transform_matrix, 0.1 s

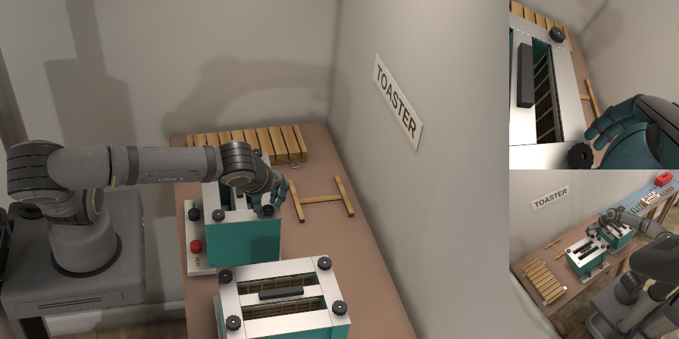R 440 -63 175, 1 0 -100, 75 66 0, 33, tips 13 16 104, 18 62 105, 3 61 105. Base. Camera 272 -900 1009, 13 75 -65, 99 -16 0
matrix: -0.658 0.753 0.009 0.440 0.753 0.658 -0.004 -0.063 -0.008 0.004 -1.000 0.175; gripper: 0.033; thumb: 0.013 0.016 0.104; index: 0.018 0.062 0.105; middle: 0.003 0.061 0.105
base: 0.000 0.000 0.000

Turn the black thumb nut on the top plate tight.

matrix: -0.981 0.196 0.002 0.440 0.196 0.980 -0.007 -0.063 -0.004 -0.007 -1.000 0.171
